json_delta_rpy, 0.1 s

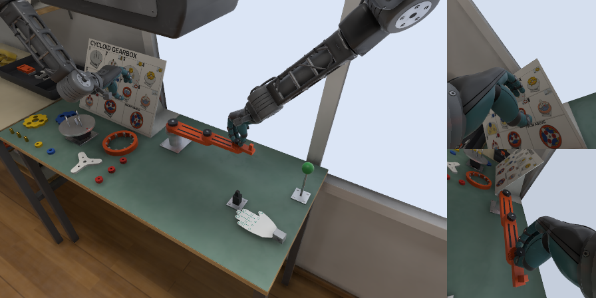R 287 -29 934, 0 0 -100, 48 88 0, 17, tips 15 30 124, 24 61 125, 6 63 125, -10 42 56. L 222 398 1018, 50 15 -85, -81 -25 -53, 52, tips 15 -14 124, 24 -81 126, 7 -80 125, -10 -40 66. Base. Camera -370 -406 1555, 63 41 -66, 55 -84 0

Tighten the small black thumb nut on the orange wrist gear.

{"right": {"position": {"x": -0.3, "y": -1.2, "z": 0.0}, "rotation": {"roll": -0.1, "pitch": 0.1, "yaw": -3.4}, "grip": 0.03, "thumb": {"thumb_x": -0.7, "thumb_y": -7.5, "thumb_z": 2.5}, "index": {"index_x": 0.9, "index_y": 3.4, "index_z": 0.9}, "middle": {"middle_x": 0.0, "middle_y": 3.5, "middle_z": 1.1}}}
